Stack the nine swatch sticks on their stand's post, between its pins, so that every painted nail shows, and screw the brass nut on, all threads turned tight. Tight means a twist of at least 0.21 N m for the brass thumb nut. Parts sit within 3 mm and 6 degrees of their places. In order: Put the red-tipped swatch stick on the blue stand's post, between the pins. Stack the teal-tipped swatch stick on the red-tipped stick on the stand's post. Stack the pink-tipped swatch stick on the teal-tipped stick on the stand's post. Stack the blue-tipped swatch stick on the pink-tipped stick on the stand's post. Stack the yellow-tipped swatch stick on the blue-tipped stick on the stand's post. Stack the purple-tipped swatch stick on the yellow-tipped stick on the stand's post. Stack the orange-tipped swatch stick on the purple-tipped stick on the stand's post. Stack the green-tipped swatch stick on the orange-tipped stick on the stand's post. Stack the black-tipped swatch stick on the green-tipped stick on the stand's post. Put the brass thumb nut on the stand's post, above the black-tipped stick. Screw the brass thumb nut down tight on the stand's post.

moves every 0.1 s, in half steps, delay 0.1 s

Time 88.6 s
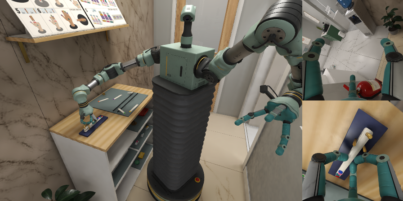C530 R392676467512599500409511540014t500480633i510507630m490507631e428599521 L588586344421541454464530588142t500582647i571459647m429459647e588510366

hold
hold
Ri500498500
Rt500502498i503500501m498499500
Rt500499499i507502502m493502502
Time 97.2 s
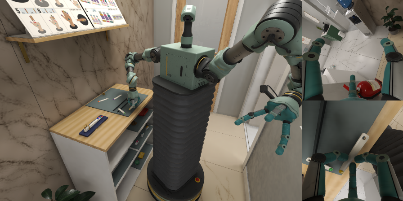C530 R463675522500600500590500456016t500480633i511507632m488507631e457594588 L588586344421541454464530588142t500582647i571459647m429459647e588510366

R454478466499444498500
R435476449499418496500
R420474437499398498500
R411472430498386501500
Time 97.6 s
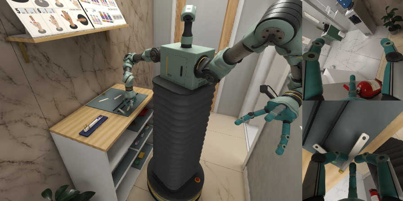C530 R455671515502600500599498490016t500480633i510507632m488507631e452597582 L588586344421541454464530588142t500582647i571459647m429459647e588510366

R410472426498380505500i498498498m501499499
R410474428497380516500
R413478429498380524500
R413480429499380532500
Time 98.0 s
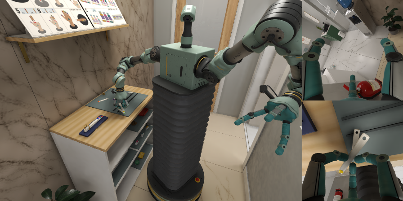C530 R439667503497600499583503556015t500480633i510508631m488508631e445600572 L587586344421541454464530588142t500582647i571459647m429459647e588510366

R411482430500380536500
R410484428506380534500
R409486429509380526500
R408490427515382514500
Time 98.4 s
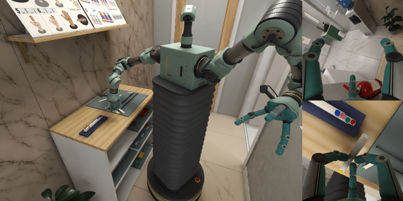C530 R423665490481598492524512596015t500480633i509508631m488508631e439600563 L588586344421541454464530588142t500582647i571459647m429459647e588510366

R406492428519382500500
R407494425522380490500e444460397
R408494427521380482500e440438379
R412494432518386479500e444428367
